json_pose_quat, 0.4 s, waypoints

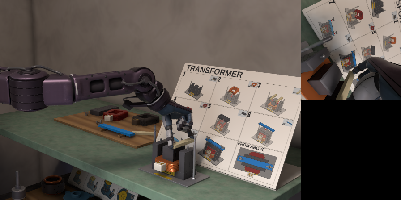R 577 -524 100, 11 -39 -91, 97 25 0, 54, tips 12 -6 104, 13 82 106, 5 38 53, -9 36 47, -18 35 43. Base. Camera -58 -1426 454, 50 84 -22, 86 -51 1
{"arm": {"position": [0.577, -0.524, 0.100], "rotation": [0.166, 0.597, 0.774, -0.126], "gripper": 0.054, "thumb": [0.012, -0.006, 0.104], "index": [0.013, 0.082, 0.106], "middle": [0.005, 0.038, 0.053], "ring": [-0.009, 0.036, 0.047], "little": [-0.018, 0.035, 0.043]}, "base": [0.000, 0.000, 0.000]}

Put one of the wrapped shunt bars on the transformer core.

{"arm": {"position": [0.579, -0.523, 0.091], "rotation": [0.166, 0.596, 0.774, -0.130], "gripper": 0.039, "thumb": [0.013, 0.009, 0.107], "index": [0.013, 0.067, 0.108], "little": [-0.018, 0.034, 0.043]}}
